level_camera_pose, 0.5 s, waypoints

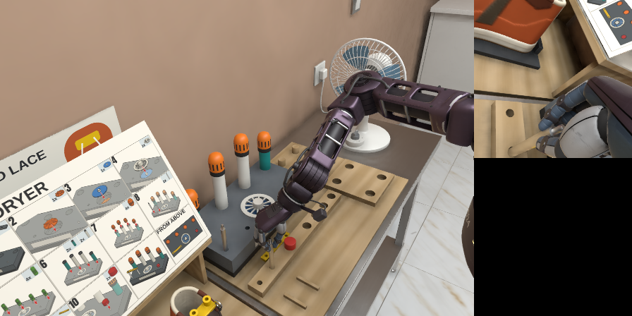R 29 679 604, 0 100 0, -98 0 -22, 4, tips 13 31 104, 20 48 105, 5 48 105, -8 34 53, -18 33 48. Base. Camera 794, -4 57 82, 100 8 0
R507670401500600500402500478004t500500500i500500500m500500500r500500500l500500500 B500500500

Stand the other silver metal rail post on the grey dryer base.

R507667401500600500402500478000t501511496i499493497m500494497r500500496l500500496
